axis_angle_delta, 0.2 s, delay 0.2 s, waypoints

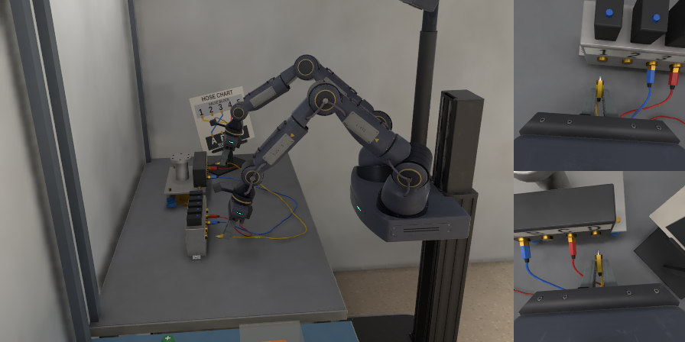R 643 -364 957, 35 1 -94, 2 -100 0, 12. L 628 159 909, 39 1 -92, 2 -100 0, 12. Base. Camera 590 1620 1715, -4 -93 -38, -100 5 -3

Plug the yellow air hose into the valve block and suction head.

right position: 1.7 0.1 0.1; rotation: -0.13 -0.41 -0.90 0.4; gripper: 0.0
left position: 1.5 0.0 0.5; rotation: -0.53 -0.78 0.33 0.2; gripper: 0.0
base: 0.1 0.0 0.0
